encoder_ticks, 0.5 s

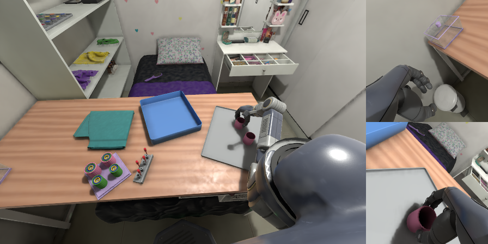R joints 66 35 -18 70 34 -74 -39, 445 -575 50, 0 0 -100, 99 -17 -1, 44, tips 15 17 124, 24 76 125, 6 76 125, -10 40 64, -21 39 58. L joints 85 26 -44 118 10 -100 19, 342 494 167, 0 0 -100, -61 -80 0, 29, tips 14 -25 124, 24 -69 125, 6 -69 125, -10 -40 66, -21 -39 60. Torso joints 656. Base. Head -26 49. Camera 103 -35 665, 59 -29 -75, -44 -90 0
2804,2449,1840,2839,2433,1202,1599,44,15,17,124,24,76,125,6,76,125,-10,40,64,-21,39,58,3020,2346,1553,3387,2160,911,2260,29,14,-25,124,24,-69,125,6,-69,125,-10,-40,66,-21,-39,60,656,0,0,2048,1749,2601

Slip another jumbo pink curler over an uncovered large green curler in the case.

2803,2466,1843,2868,2432,1163,1621,29,16,28,123,23,70,125,6,70,124,-10,40,62,-21,39,56,3020,2346,1553,3387,2160,911,2260,29,14,-25,124,24,-69,125,6,-69,125,-10,-40,66,-21,-39,60,656,0,0,2048,1750,2601
